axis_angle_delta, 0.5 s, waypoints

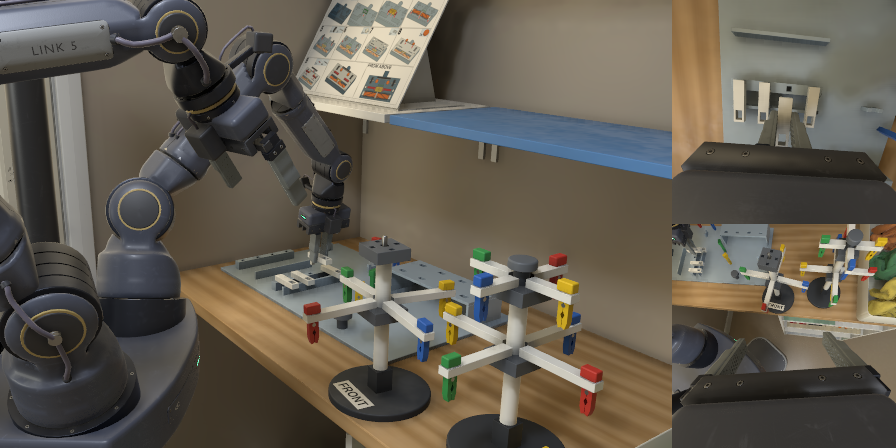R 307 -133 405, 38 40 -83, 73 -68 0, 110. L 354 555 85, -12 16 -98, 80 60 0, 17. Base. Camera 405 -973 597, -1 96 -28, 100 1 2

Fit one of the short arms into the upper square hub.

right position: 0.0 -0.1 0.0
left position: 3.9 -16.9 11.1; rotation: 0.11 0.12 -0.99 2.6; gripper: 0.9
base: 0.0 0.0 0.0
